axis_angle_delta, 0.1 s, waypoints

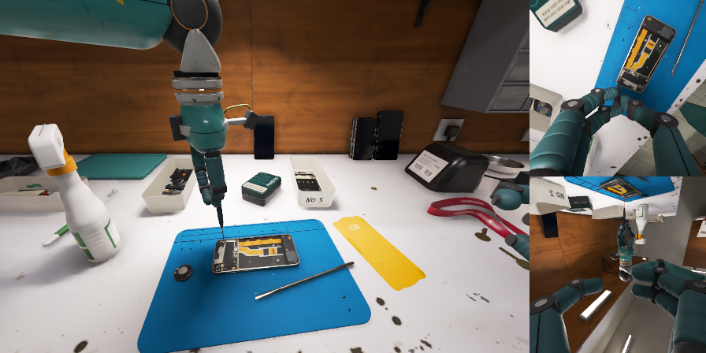R 338 -223 932, 50 87 0, -87 50 -1, 33, tips 0 -26 130, 12 25 131, -12 24 131. L 471 80 864, 0 0 -100, -90 -44 -1, 0, tips 0 9 145, 12 -7 147, -12 2 144. Base. Head -1 29. Camera 198 -1 1047, 88 -1 -48, -1 -100 0

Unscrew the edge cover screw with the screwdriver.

right position: 0.0 0.0 0.0; gripper: 3.4; thumb: 0.0 0.0 0.0; index: 0.0 0.0 0.0; middle: 0.0 0.0 0.0
left position: -0.3 0.0 -0.2; rotation: 0.00 0.00 1.00 35.8; thumb: 0.0 -1.1 -0.5; index: 0.0 1.8 -0.9; middle: 0.0 0.4 -0.2
base: 0.1 0.1 0.0
head: 0.0 -0.6
